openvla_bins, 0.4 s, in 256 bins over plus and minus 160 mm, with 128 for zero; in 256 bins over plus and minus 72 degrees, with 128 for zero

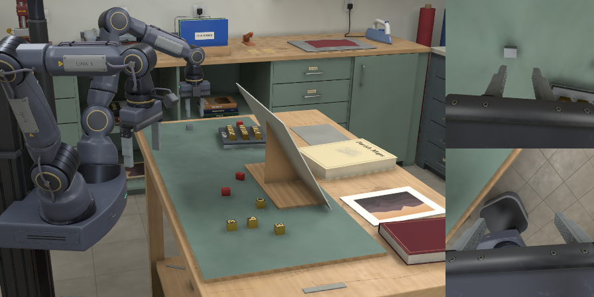R -189 11 1353, -1 93 36, -43 32 -84, 110. L -105 -133 2158, 1 93 36, 97 -9 22, 40. Base. Camera 1587, 0 -93 -36

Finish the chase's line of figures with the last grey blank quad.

128 128 128 128 128 128 255 117 152 144 128 128 128 93 128 128 128
